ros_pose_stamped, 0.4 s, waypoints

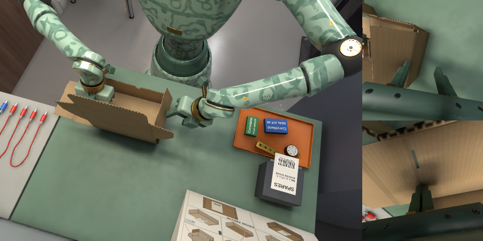R 520 -146 797, 31 2 -95, -8 100 0, 2. L 473 125 865, 5 -50 -86, -6 86 -50, 53. Base. Camera 741 188 1591, -34 -6 -94, -33 94 6
right_pose: {position: {x: 0.5200, y: -0.1464, z: 0.7972}, orientation: {x: -0.037, y: 0.987, z: 0.006, w: 0.157}}
right_gripper: {position: 0.0022}
left_pose: {position: {x: 0.4735, y: 0.1245, z: 0.8655}, orientation: {x: -0.037, y: 0.965, z: -0.260, w: 0.013}}
left_gripper: {position: 0.0531}
base: {forward: 0.0000, left: 0.0000, turn_left: 0.000}

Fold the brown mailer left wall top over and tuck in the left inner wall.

right_pose: {position: {x: 0.5185, y: -0.1457, z: 0.7874}, orientation: {x: -0.034, y: 0.988, z: 0.008, w: 0.152}}
right_gripper: {position: 0.0004}
left_pose: {position: {x: 0.4782, y: 0.0774, z: 0.8662}, orientation: {x: -0.036, y: 0.964, z: -0.264, w: 0.017}}
left_gripper: {position: 0.0532}
base: {forward: -0.0001, left: 0.0000, turn_left: -0.001}
